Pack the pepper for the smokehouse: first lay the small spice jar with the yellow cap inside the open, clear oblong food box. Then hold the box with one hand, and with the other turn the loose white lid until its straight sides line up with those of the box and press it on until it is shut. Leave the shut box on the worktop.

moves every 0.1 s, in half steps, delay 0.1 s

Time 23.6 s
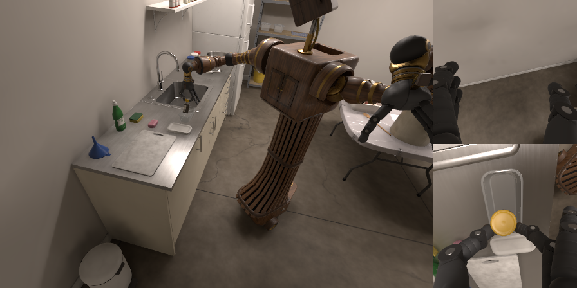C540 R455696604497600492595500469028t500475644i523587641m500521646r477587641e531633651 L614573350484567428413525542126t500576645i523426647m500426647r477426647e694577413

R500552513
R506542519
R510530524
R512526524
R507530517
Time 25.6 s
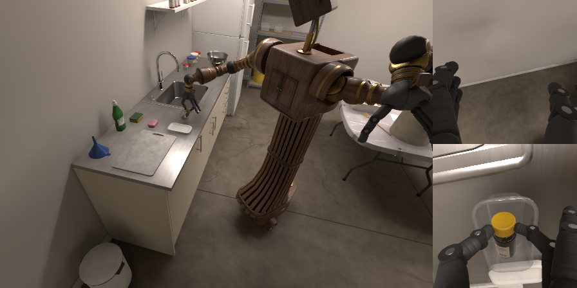C540 R456718611497600492595500469027t500476644i523587641m500520646r477587641e536644648 L613573350484567428413525542126t500576645i523426647m500426647r477426647e693578412

Rt500499500m500502500
Rt500497500i500500501m500503500r500500501
Rt500496500m500504500
Rt500493500i500505497m500507500r500505497
Rt500492500i500510493m500507500r500510493
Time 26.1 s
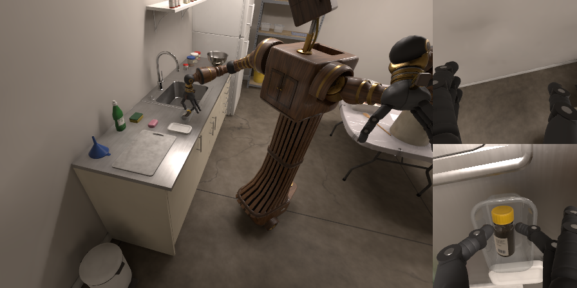C540 R456718611497600492595500469032t500474644i523588641m500523646r477588641e536644648 L613573350484567427413525542126t500576645i523426647m500426647r477426647e693578412

Rt500491501i500509494m500509501r500509494
Rt500490501i500505496m500509501r500505496
Rt500489502i500505496m500510502r500505496
Rt500489502i500507494m500511502r500507494
Rt500488502m500513502
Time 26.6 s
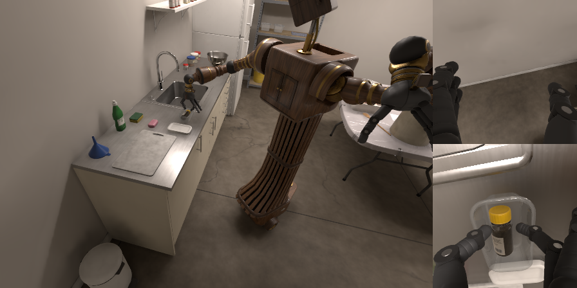C540 R456717611497600492595500469036t500471644i523598634m500524645r477598634e535644648 L613573350484567428413525542126t500576645i523426647m500426647r477426647e694578413

Rt500488502m500514502
R499504503500500500500t500488502i500503497m500515502r500503497
R499500503m500516502
R499494503t500488501m500518502
R498478501t500478500i500504496m500527501r500504496
